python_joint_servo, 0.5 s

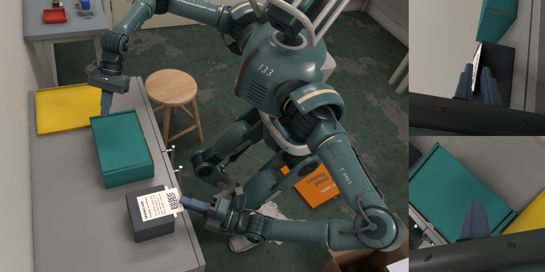R joints 97 34 -94 90 -84 60 0, 561 -64 146, 29 42 -86, 83 -56 0, 0. L joints 100 89 -148 123 -110 -38 -99, 405 262 75, 79 -62 -1, -1 1 -100, 14. Torso joints 312. Base. Camera 590 692 906, -29 -59 -76, -94 33 11
right.servo_j([1.700, 0.601, -1.633, 1.575, -1.465, 1.048, -0.008])
right.gripper.move(0.000)
left.servo_j([1.741, 1.561, -2.579, 2.149, -1.924, -0.671, -1.724])
left.gripper.move(0.014)
torso.move(0.312)
base.move(0.000, 0.000, 0.000)

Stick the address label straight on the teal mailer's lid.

right.servo_j([1.719, 0.600, -1.656, 1.573, -1.447, 1.035, -0.011])
left.servo_j([1.689, 1.515, -2.524, 2.144, -1.854, -0.681, -1.770])
left.gripper.move(0.000)
torso.move(0.311)
